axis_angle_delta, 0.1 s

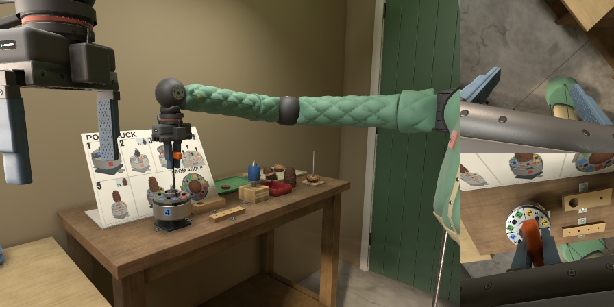R 882 8 175, 0 0 -100, -45 -89 0, 15. L 705 567 294, 0 0 -100, 0 -100 0, 110. Base. Camera 447 827 350, 30 -94 -16, -95 -30 -1

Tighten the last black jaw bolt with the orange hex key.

right position: 0.0 0.1 0.0; rotation: 0.00 0.00 -1.00 28.5; gripper: 0.6
left position: 0.0 0.0 0.0
